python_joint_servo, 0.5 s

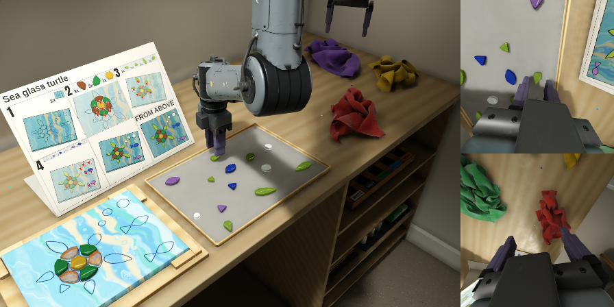R joints -50 -1 4 142 49 -92 17, 130 -320 255, 0 0 -100, -94 -34 0, 94. L joints -16 15 -28 93 -16 -71 115, 254 142 45, 0 0 -100, 93 -37 0, 32. Torso joints 761. Base. Camera -329 829 708, 49 -63 -61, -79 -61 -1
right.servo_j([-0.878, -0.024, 0.064, 2.477, 0.861, -1.613, 0.302])
right.gripper.move(0.094)
left.servo_j([-0.275, 0.262, -0.492, 1.617, -0.278, -1.241, 2.006])
left.gripper.move(0.032)
torso.move(0.761)
base.move(0.000, 0.000, 0.000)

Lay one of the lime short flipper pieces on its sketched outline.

right.servo_j([-0.878, -0.024, 0.064, 2.477, 0.861, -1.614, 0.301])
left.servo_j([-0.249, 0.264, -0.516, 1.542, -0.260, -1.185, 1.988])
